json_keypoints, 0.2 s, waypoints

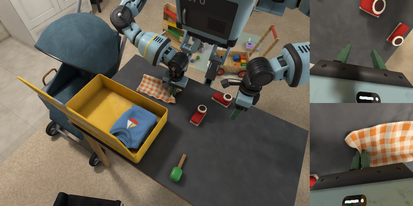R 360 7 18, 1 -3 -100, 15 -99 3, 4. L 405 304 151, 9 0 -100, -99 -9 -9, 60. Base. Camera 927 246 806, -48 -30 -82, -53 85 0
{"right": {"points": [358.1, 10.0, 137.6, 357.9, 18.8, 17.3, 361.4, -5.0, 17.9]}, "left": {"points": [394.3, 303.6, 270.4, 365.2, 299.9, 147.3, 445.0, 307.1, 154.5]}, "base": [0.0, 0.0, 0.000]}

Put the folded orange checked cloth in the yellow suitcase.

{"right": {"points": [358.6, 5.8, 161.9, 357.6, 16.4, 41.7, 361.5, -9.7, 42.2]}, "left": {"points": [393.8, 303.9, 271.2, 365.0, 299.9, 148.0, 444.9, 306.7, 155.4]}, "base": [0.4, 0.5, 0.000]}
